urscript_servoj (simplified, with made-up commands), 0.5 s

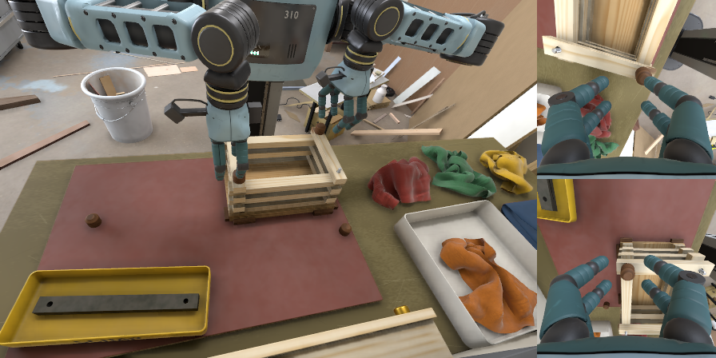R joints 101 41 -88 104 -80 97 60, 455 -137 200, 1 0 -100, -100 -5 -1, 43, tips 18 -30 131, 19 29 131, -19 29 131, -19 -29 131. L joints 99 48 -80 131 -75 99 -79, 330 128 201, 0 0 -100, -96 -29 0, 42, tips 19 29 131, 19 -29 131, -19 -29 131, -19 28 131. Torso joints 662. Base. Camera 790 -162 551, -62 20 -76, 17 98 12
right: servoj([1.7672, 0.7191, -1.5315, 1.8086, -1.3927, 1.6910, 1.0545])
right: rq_move(158)
right: set_thumb([0.018, -0.030, 0.131])
right: set_index([0.019, 0.029, 0.131])
right: set_middle([-0.019, 0.029, 0.131])
right: set_ring([-0.019, -0.029, 0.131])
left: servoj([1.7257, 0.8431, -1.3906, 2.2849, -1.3029, 1.7230, -1.3728])
left: rq_move(159)
left: set_thumb([0.019, 0.029, 0.131])
left: set_index([0.019, -0.029, 0.131])
left: set_middle([-0.019, -0.029, 0.131])
left: set_ring([-0.019, 0.028, 0.131])
set_torso([0.662])
set_base([0.000, 0.000, 0.0000])

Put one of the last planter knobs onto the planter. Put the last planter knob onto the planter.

right: servoj([1.7005, 1.1110, -1.4984, 1.9072, -1.4607, 1.7262, -0.3974])
right: rq_move(159)
right: set_thumb([0.019, -0.029, 0.131])
right: set_index([0.019, 0.030, 0.131])
right: set_middle([-0.019, 0.028, 0.131])
right: set_ring([-0.019, -0.028, 0.131])
left: servoj([1.7946, 0.7821, -1.5086, 2.0457, -1.3346, 1.6874, -0.4009])
left: set_ring([-0.019, 0.029, 0.131])
set_base([0.000, 0.000, -0.0001])
